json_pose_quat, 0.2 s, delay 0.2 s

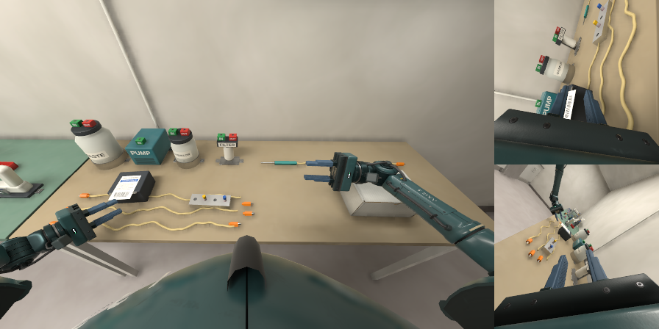R 460 -193 215, 9 100 -4, 41 0 91, 36. L 405 447 92, 76 -59 -25, -34 -3 -94, 30. Base. Head 0 45. Camera 111 0 588, 71 0 -70, 0 -100 0
{"right": {"position": [0.460, -0.193, 0.215], "rotation": [0.114, -0.184, -0.696, -0.685], "gripper": 0.036}, "left": {"position": [0.405, 0.447, 0.092], "rotation": [0.203, -0.429, 0.665, -0.576], "gripper": 0.030}, "base": [0.000, 0.000, 0.000], "head": [-0.001, 0.781]}

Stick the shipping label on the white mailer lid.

{"left": {"position": [0.407, 0.464, 0.091], "rotation": [0.204, -0.430, 0.665, -0.576]}, "head": [-0.003, 0.781]}
